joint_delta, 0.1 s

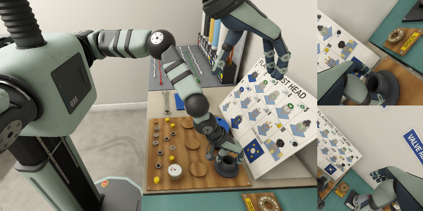R joints 153 14 52 89 59 -26 -17, 539 -97 427, 0 0 -100, 100 0 0, 81, tips 13 -10 103, 18 89 104, 3 90 105, -11 90 102. L joints 98 -8 47 67 48 14 -2, 596 -7 38, 0 0 -100, -99 -11 0, 44, tips 13 -7 105, 20 -64 105, 5 -64 105, -8 -34 55. Torso joints 737. Base. Camera 425 -406 573, -12 80 -59, 99 11 -6

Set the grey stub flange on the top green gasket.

L500500500500500500500482t501477496i499509498m500510497r500500497 B500500500
